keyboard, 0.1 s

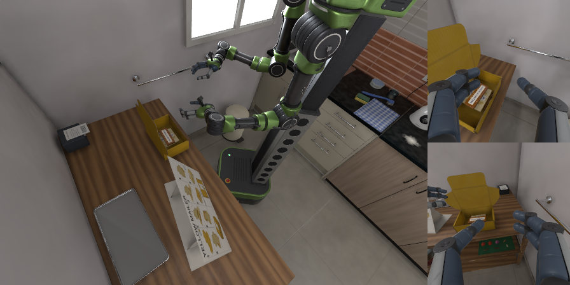R -25 708 975, -82 31 -48, -50 0 86, 50, tips 0 -34 145, 12 33 147, -12 33 146. L -58 725 722, -77 37 51, 56 0 83, 64, tips 0 41 145, 12 -40 146, -12 -40 147. Base. Camera 1834, 9 81 58, 99 -11 0

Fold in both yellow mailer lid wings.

B 10 -21 3.6
